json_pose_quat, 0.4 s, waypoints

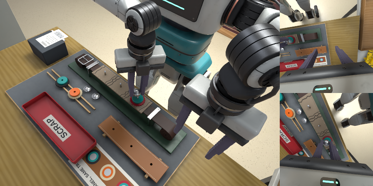R 406 81 125, 0 0 -100, -80 60 0, 25. L 470 310 202, 0 0 -100, 3 100 0, 78. Base. Camera 703 304 602, -50 -35 -79, -65 76 7
{"right": {"position": [0.406, 0.081, 0.125], "rotation": [0.001, 0.447, -0.895, 0.000], "gripper": 0.025}, "left": {"position": [0.470, 0.310, 0.202], "rotation": [0.001, 0.016, 1.000, -0.002], "gripper": 0.078}, "base": [0.000, 0.000, 0.000]}

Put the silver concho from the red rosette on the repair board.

{"right": {"position": [0.459, 0.003, 0.126], "rotation": [0.002, 0.213, -0.977, -0.001], "gripper": 0.019}, "left": {"position": [0.471, 0.310, 0.202]}}
